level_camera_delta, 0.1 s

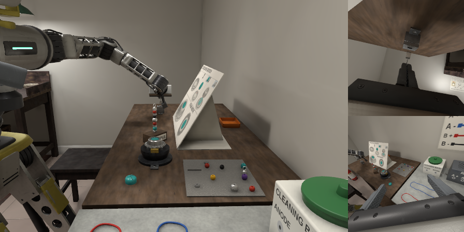R -199 33 287, 71 38 59, 67 -9 -74, 110. L -70 252 1294, -4 45 89, -100 0 -5, 2. Base. Camera 346, 0 27 96, 100 0 0

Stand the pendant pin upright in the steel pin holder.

R500500500 L499507507500501499498 B500500500
